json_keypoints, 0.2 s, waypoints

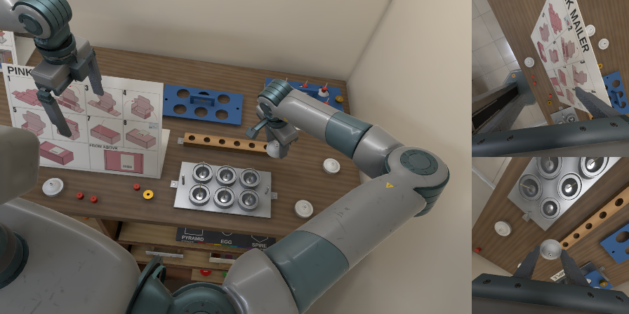R 648 -267 120, 21 -17 -96, 63 78 0, 54. L 435 201 290, -1 0 -100, 100 0 -1, 128. Base. Camera 25 -244 950, 54 8 -84, 32 -94 12
{"right": {"points": [623.0, -246.7, 235.2, 625.0, -295.4, 119.5, 671.7, -237.9, 119.8]}, "left": {"points": [435.8, 201.0, 410.2, 509.1, 200.6, 289.7, 361.1, 200.5, 290.7]}, "base": [0.0, 0.0, 0.000]}

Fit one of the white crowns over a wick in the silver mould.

{"right": {"points": [567.5, -214.8, 254.3, 568.3, -259.3, 138.4, 612.3, -212.6, 138.4]}, "left": {"points": [435.8, 200.9, 410.3, 509.2, 200.5, 289.9, 361.2, 200.3, 290.7]}}
